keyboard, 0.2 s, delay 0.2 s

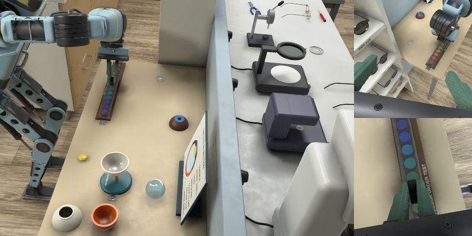R -184 868 1157, -3 86 -51, -100 -1 5, 13. L -214 580 1515, 46 58 -67, -89 27 -37, 110. Base. Camera 1781, 5 67 74, 100 -7 0

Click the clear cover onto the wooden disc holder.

R> d3 f2 x13
